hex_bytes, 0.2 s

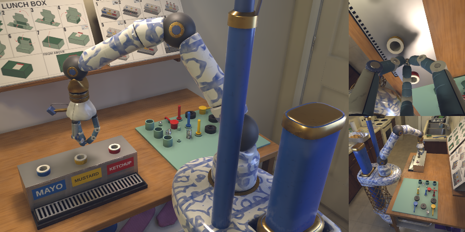R -286 614 964, 0 100 -1, 35 0 94, 10, tips 0 -13 146, 12 7 147, -10 6 146. Base. Camera 790, 1 47 88, 100 -2 0

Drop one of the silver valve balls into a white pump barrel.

9335E67CE800800800FFF800800800800800800800800800800800800
